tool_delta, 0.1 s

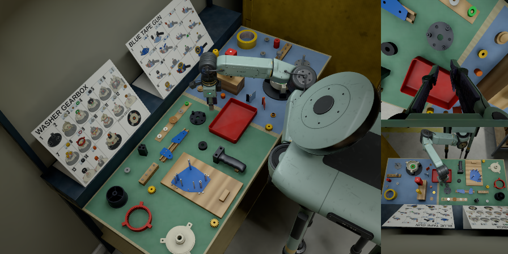R -29 1255 1045, 1 100 0, 8 0 100, 26. Base. Camera 1343, -8 80 59, 100 10 0

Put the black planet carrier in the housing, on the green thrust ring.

R549473507500501515500
